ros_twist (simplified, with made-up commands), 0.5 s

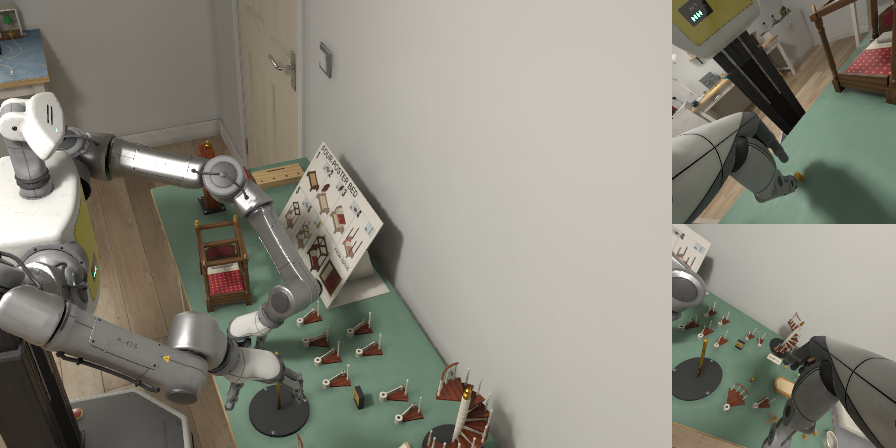R 438 -476 310, 0 0 -100, 100 0 0, 104, tips 9 -10 133, 25 112 135, 7 113 135, -11 113 131. L 449 -143 54, 0 1 -100, 97 -26 0, 11, tips 15 -31 134, 16 -70 136, 7 -47 80, -11 -43 71. Base. Camera 346 -1270 1376, 21 75 -63, 97 -25 3

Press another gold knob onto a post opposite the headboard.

right_twist: {linear: {x: 0.000, y: 0.000, z: 0.000}, angular: {x: 0.00, y: 0.00, z: 0.00}}
right_gripper: {position: 0.104}
right_thumb: {thumb_x: 0.000, thumb_y: 0.000, thumb_z: 0.000}
right_index: {index_x: 0.000, index_y: 0.000, index_z: 0.000}
right_middle: {middle_x: 0.000, middle_y: 0.000, middle_z: 0.000}
right_ring: {ring_x: 0.000, ring_y: 0.000, ring_z: 0.000}
left_twist: {linear: {x: 0.000, y: -0.001, z: -0.039}, angular: {x: -0.01, y: 0.00, z: 0.02}}
left_gripper: {position: 0.011}
left_thumb: {thumb_x: 0.000, thumb_y: 0.000, thumb_z: 0.000}
left_index: {index_x: 0.000, index_y: 0.000, index_z: 0.000}
left_middle: {middle_x: 0.000, middle_y: 0.000, middle_z: 0.000}
left_ring: {ring_x: 0.000, ring_y: 0.000, ring_z: 0.000}
cmd_vel: {linear: {x: 0.000, y: 0.000}, angular: {z: 0.000}}
